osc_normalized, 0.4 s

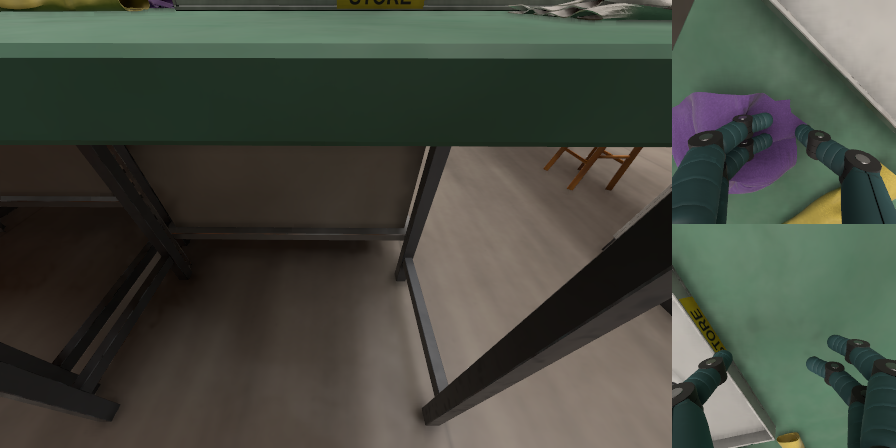R 456 -16 66, 4 8 -100, -95 30 -1, 84, tips 0 -61 146, 12 50 147, -12 30 147. L 672 260 32, 7 5 -100, -79 -60 -9, 22, tips 0 20 146, 12 -19 146, -12 -19 146. Base. Head 0 43. Camera 173 0 9, 73 0 -68, 0 -100 0

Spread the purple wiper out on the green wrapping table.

[0.000, 0.000, 0.000, 0.000, 0.000, 0.000, -0.33, 0.000, 0.000, 0.000, 0.000, 0.000, 0.000, 0.000, 0.000, 0.000, 0.001, -0.004, -0.074, -0.008, 0.015, -0.025, 0.65, 0.000, 0.000, 0.000, 0.000, 0.000, 0.000, 0.000, 0.000, 0.000, 0.000, 0.000, 0.000, 0.000, 0.000]
